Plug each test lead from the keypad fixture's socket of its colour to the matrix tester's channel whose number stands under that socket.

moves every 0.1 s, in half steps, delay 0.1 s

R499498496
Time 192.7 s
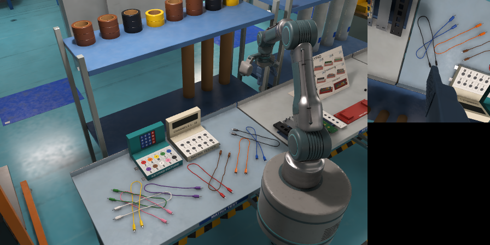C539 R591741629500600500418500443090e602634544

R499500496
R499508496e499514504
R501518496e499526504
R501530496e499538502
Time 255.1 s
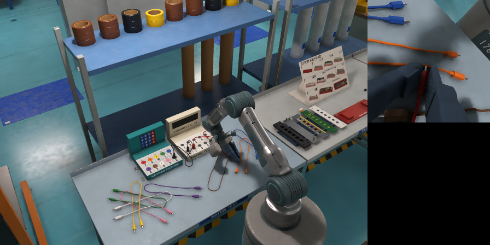C539 R563833576557566451454476414011e555717553

R519500488
hold
R503498497
hold
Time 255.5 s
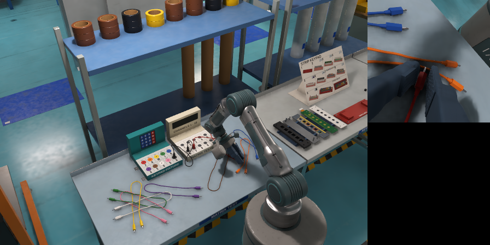C539 R566832574559566453457477413021e555716552

R505504503498500499500
R502502501
R501492504
R499482509500500500511
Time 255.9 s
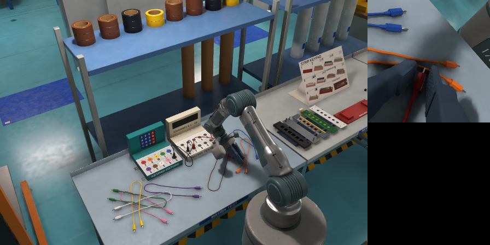C539 R566832574560565453457476413022e555716552

R495474510497498490500
R489472505494496479500
R485476505494494473500
R483476505494494473500
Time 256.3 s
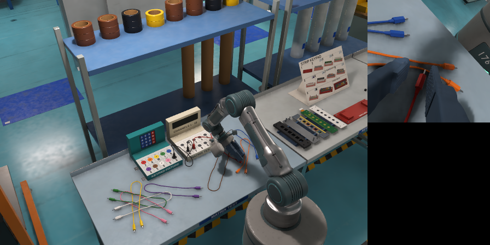C539 R565828576566558452456478413032e551720552

R485474505494494473500
R487476504494494475500
R492484502495496485500
hold
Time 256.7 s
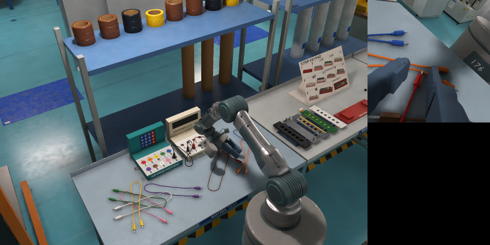C539 R561823578577543453456482412032e546727553

hold
hold
R510516497500516500490
R518534497500528500487
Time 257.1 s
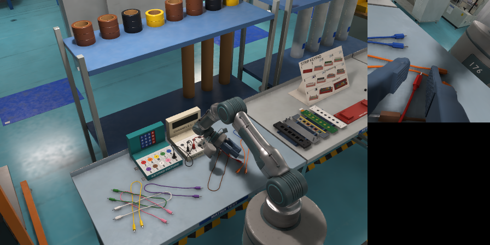C539 R562824577576542450453482413032e547728554

R521538494500524500500
R515530487
R507522483
R506522486500498500496
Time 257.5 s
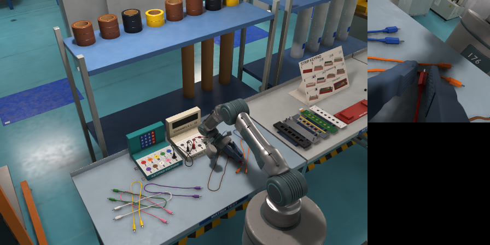C539 R565831576570542442444482419019e550733558

R505510494
hold
hold
R503504495498500501486
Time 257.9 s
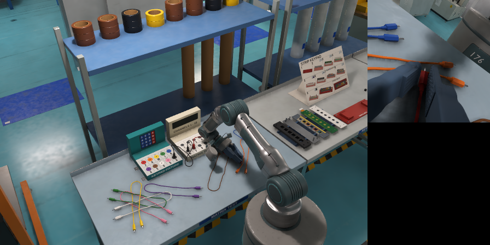C539 R565832576571542443445483418014e550733558

hold
hold
hold
hold
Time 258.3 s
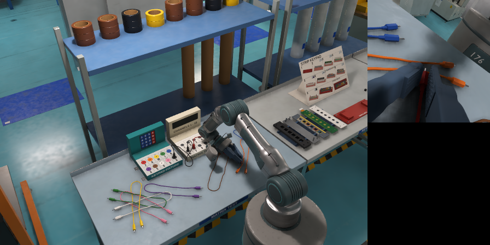C539 R565832576571541443445483418011e550734558

hold
R501484496
R497464497501502502500
R483434499502506501500
R464416498503508503500
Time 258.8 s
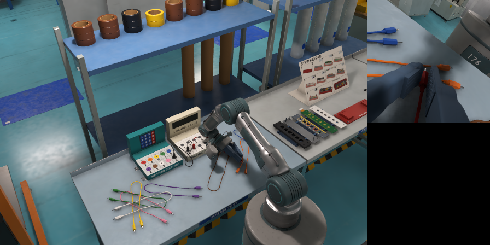C539 R564825576570542442443483419011e550729556

R436412496504512505500
R415416495504514507500
R399426491507516508500
R392436487509518510500
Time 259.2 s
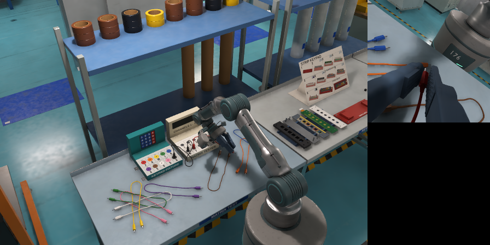C539 R548808575562548438437483424011e548720550

R386448482510522514500
R382458477513522517500
R381470472518524518500
R377478466521524521500
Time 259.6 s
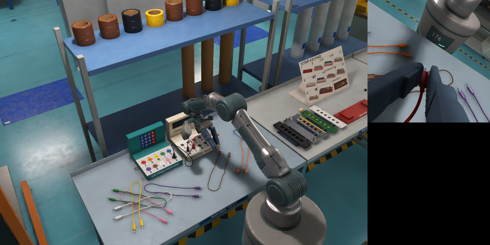C539 R523800571547560435428483432011e543716545

R376488463526526523500
R375494461530526524500
R376498463535526525500
R375500467539528526500
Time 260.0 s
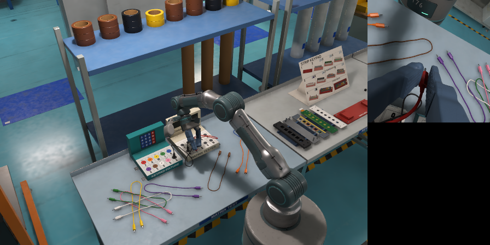C539 R497798563525579443420484442011e540708535

R373502476543528525500
R372502485547528523500
R369504496551528522500
R370502504552528520500
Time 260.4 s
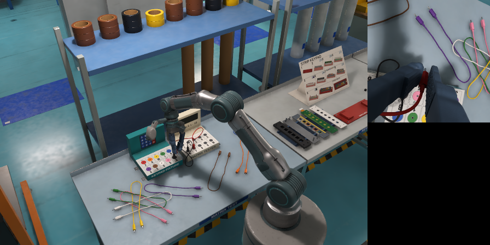C539 R471799560503595469412488454011e536700523

R372502518551526518500
R375504530553524517500
R377510535552524513500
R383518535552522511500
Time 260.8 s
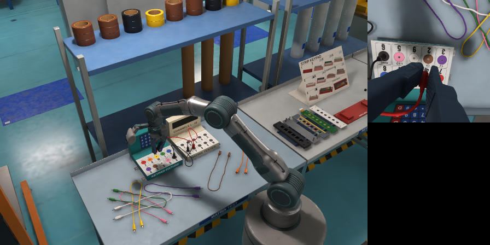C539 R444800564491599505406493467011e527703515

R409546530545520509500
R439570521538516507500
R472574511523508506500
R493562504511502503500
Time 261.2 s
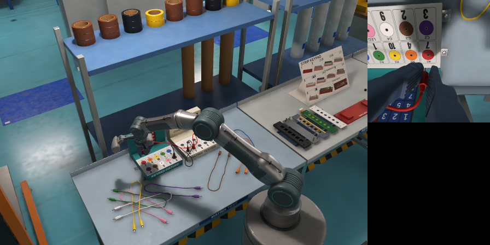C539 R430812569489595531403497477011e516714511

R504542501
R504526499
R502512499
hold
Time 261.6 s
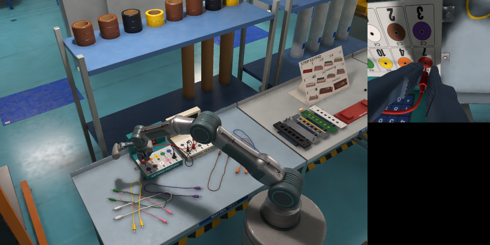C539 R430819569489594532403497477011e515717512

hold
R504496499
hold
R507496496502500499500
R508496493
R506498494502500499500
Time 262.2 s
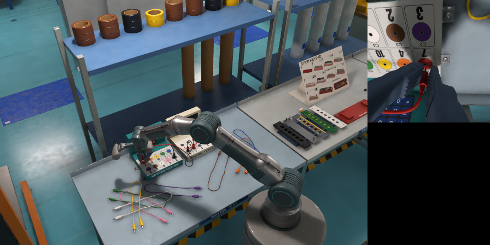C539 R430819569489594533403497477011e515716511

R506502498
R504506501
R504504501
R504504499
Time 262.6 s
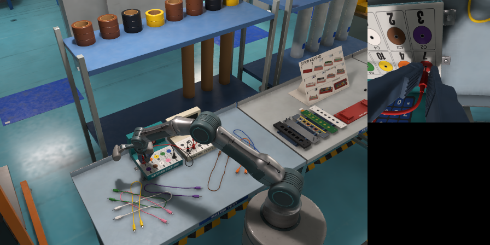C539 R431821568490594533403497477011e515717511

R504504499
R502504499
R502504499
hold
